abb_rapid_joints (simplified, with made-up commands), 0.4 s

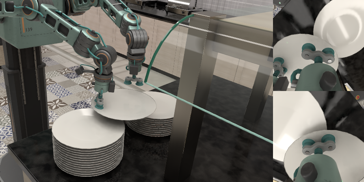R joints 105 -18 -7 40 -19 -67 -22, 695 -65 167, -5 -8 -100, -82 57 0, 0. L joints 111 -14 -2 46 -11 -67 -28, 704 103 214, -4 5 -100, 77 64 0, 40. Torso joints 786. Camera 1382 -607 657, -61 66 -44, 70 71 8
T_ROB_R: MoveAbsJ [104.7,-18.2,-6.6,40.3,-19.0,-66.8,-21.9], v10, fine, tool0;
T_ROB_R: g_MoveTo 0.0;
T_ROB_L: MoveAbsJ [111.5,-13.8,-1.6,46.2,-10.8,-67.0,-28.3], v10, fine, tool0;
T_ROB_L: g_MoveTo 40.0;
Set_torso [786.0];

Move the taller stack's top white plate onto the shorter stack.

T_ROB_R: MoveAbsJ [105.5,-17.8,-6.1,41.7,-19.6,-65.3,-21.8], v20, fine, tool0;
T_ROB_L: MoveAbsJ [110.8,-15.6,-2.1,49.2,-10.5,-63.4,-27.8], v80, fine, tool0;
